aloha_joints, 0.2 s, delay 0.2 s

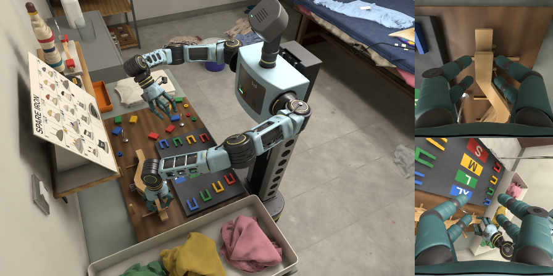R joints 83 31 -63 80 -63 99 114, 468 -56 314, -32 52 -79, -41 67 61, 42, tips 19 -31 131, 19 28 131, -19 28 131, -19 -28 131. L joints 93 18 -119 49 -68 71 26, 614 189 91, 0 0 -100, 100 -1 0, 33, tips 19 24 131, 19 -25 131, -19 -25 132, -19 25 131. Torso joints 730. Base. Camera 688 751 1091, -30 -59 -75, -90 43 2
[1.630, 0.306, -2.086, 0.847, -1.186, 1.245, 0.456, 0.30, 0.019, 0.024, 0.131, 0.019, -0.025, 0.131, -0.019, -0.025, 0.132, -0.019, 0.025, 0.131, 1.455, 0.542, -1.105, 1.400, -1.104, 1.722, 1.992, 0.38, 0.019, -0.031, 0.131, 0.019, 0.028, 0.131, -0.019, 0.028, 0.131, -0.019, -0.028, 0.131, 0.730, 0.000, 0.000, 0.000]

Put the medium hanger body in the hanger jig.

[1.618, 0.305, -2.088, 0.844, -1.190, 1.232, 0.456, 0.09, 0.019, 0.019, 0.131, 0.019, -0.018, 0.131, -0.019, -0.019, 0.131, -0.019, 0.018, 0.131, 1.481, 0.530, -1.098, 1.383, -1.091, 1.742, 2.007, 0.46, 0.019, -0.034, 0.131, 0.019, 0.034, 0.132, -0.019, 0.034, 0.132, -0.019, -0.034, 0.132, 0.730, 0.000, 0.000, 0.000]
